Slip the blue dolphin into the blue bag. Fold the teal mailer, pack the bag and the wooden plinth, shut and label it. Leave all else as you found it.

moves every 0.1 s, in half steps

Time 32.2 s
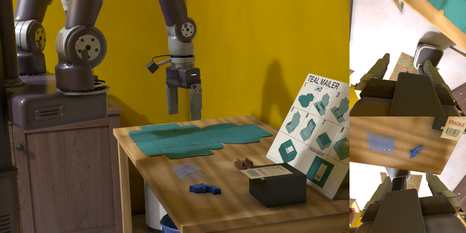C512 R503583635499600500557501418094e473462621 L418603765500600500556500417094e405483737

R497500500 L497502500500500500496
R501506508500486500500 L519504487
R508516523500464500495 L554508467500500500486
R515522531500450500500 L576512454
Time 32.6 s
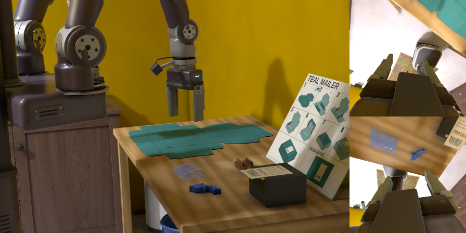C512 R504585638499600500570501429089e475464622 L426604760499600500556501417076e410483736

R516524532500446500497 L581512450500500497486
R514524532501446498500 L580512449
R512522534501446498496 L581512448500500497487
R514522532500446497500 L581512448
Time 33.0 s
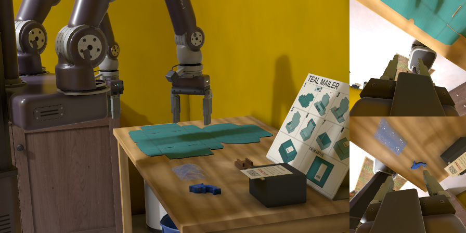C512 R508590645499600500593501463082e480469628 L444606749499600501556501417049e422484729

R514522532501446498497 L581512448498500499487
R515522533501446498500 L580512449
R515524533500446500496 L582512449500500497486
R514524532500446500500 L582514449
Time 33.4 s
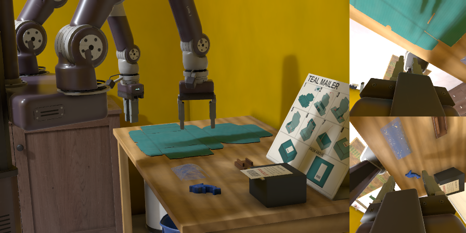C512 R512595652499600500600501504075e484474634 L462608738499600501557501418022e434488721

R515522531501446498497 L581512450500500497477
R515522531501446498500 L581510450
R514522532501446498496 L580512449
R514522532501448498500 L558510461
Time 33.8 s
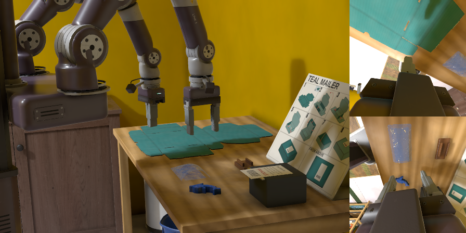C512 R516600659499600500590501543068e487480638 L480611727499600501556501417000e445493713

R514522532500448497497 L524504481
R513522532498446499500
R512522531500446500496
R514524532501446498500 L496502502498502499500
